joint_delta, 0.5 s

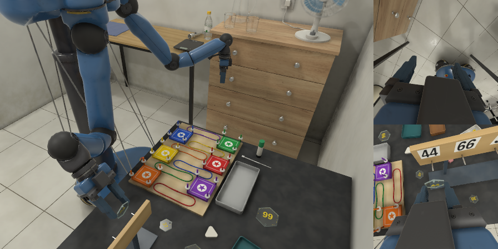R joints 85 10 123 37 -105 -42, 249 -630 121, 61 -27 -75, -40 -92 0, 43. L joints 18 29 85 0 -114 -18, 568 377 25, 0 0 -100, 0 -100 0, 94. Torso joints 547. Base. Camera 473 -1035 739, -7 79 -61, 100 9 1

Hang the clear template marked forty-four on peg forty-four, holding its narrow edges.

R469510469481531507490 B500500500
